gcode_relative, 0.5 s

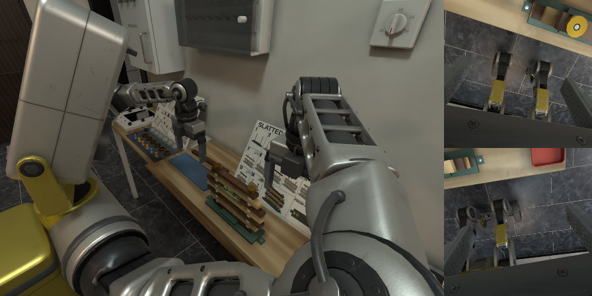R 365 -290 1104, 0 0 -100, 0 -100 0, 110. L 394 93 1032, 0 0 -100, 0 -100 0, 110. Base. Camera 29 -419 1425, 60 60 -52, 70 -71 -1

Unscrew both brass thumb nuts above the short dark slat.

T1 G91 G1 X0.5 Y1.1 Z-0.1
T2 G91 G1 X-0.1 Y0.3 Z0.2
M100 (base) 47.4 -2.5 -5.5
